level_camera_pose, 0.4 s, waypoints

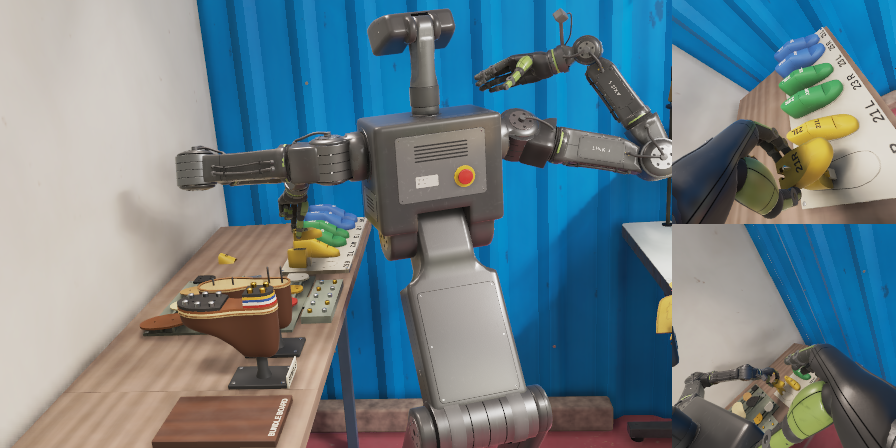R 354 209 1759, -87 40 -29, -35 -8 93, 96, tips 15 -12 123, 21 106 124, 4 106 125, -13 107 122, -28 104 102. L -160 585 1934, -14 99 -2, 15 0 -99, 37, tips 14 -20 124, 24 -73 125, 6 -71 125, -10 -42 56, -22 -42 51. Base. Camera 694, -3 29 96, 100 9 0
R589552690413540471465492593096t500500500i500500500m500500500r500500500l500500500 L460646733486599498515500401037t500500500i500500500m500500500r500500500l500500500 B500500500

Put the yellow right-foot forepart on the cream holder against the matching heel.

L467651733486599502491501400022t504465488i497520494m499516494l501500500
